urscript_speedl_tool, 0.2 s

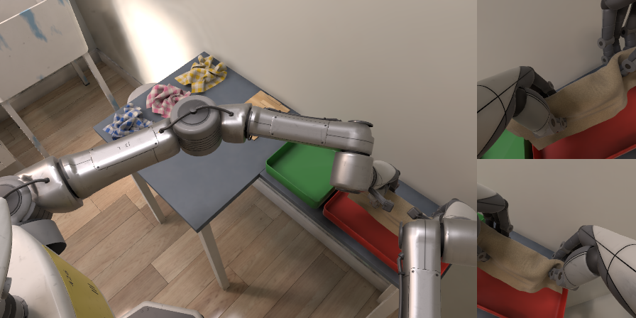R 385 812 342, -11 99 13, 72 -1 69, 0, tips 18 48 132, 24 64 136, 7 63 135, -11 58 132. L 297 842 434, 13 99 -11, -72 2 -69, 18, tips 16 -33 134, 25 -67 136, 6 -66 135, -11 -67 132. Base. Camera 968, -6 83 56, 100 7 0

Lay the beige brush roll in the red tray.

speedl(in_tool([0.002, -0.002, -0.002, 0.00, 0.00, 0.00]), a=5) # right
rq_move(255) # right
set_thumb([0.000, 0.000, 0.000]) # right
set_index([0.000, 0.000, 0.000]) # right
set_middle([0.000, 0.000, 0.000]) # right
set_ring([0.000, 0.000, 0.000]) # right
speedl(in_tool([-0.001, 0.002, -0.002, 0.00, 0.00, 0.00]), a=5) # left
rq_move(248) # left
set_thumb([0.000, 0.000, 0.000]) # left
set_index([0.000, 0.000, 0.000]) # left
set_middle([0.000, 0.000, 0.000]) # left
set_ring([0.000, 0.000, 0.000]) # left
set_base([0.007, -0.020, -0.01])
